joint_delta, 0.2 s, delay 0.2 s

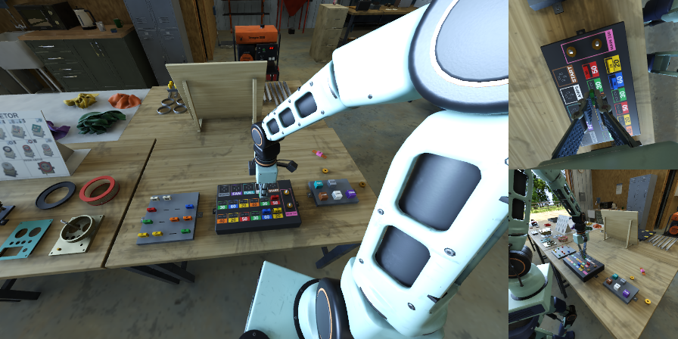R joints -9 18 32 125 -14 40 -63, 329 233 110, 0 1 -100, -92 -40 0, 7. Torso joints 375. Base. Camera -7 158 657, 61 20 -77, 31 -95 0

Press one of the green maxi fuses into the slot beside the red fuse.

R495521484509475473510493
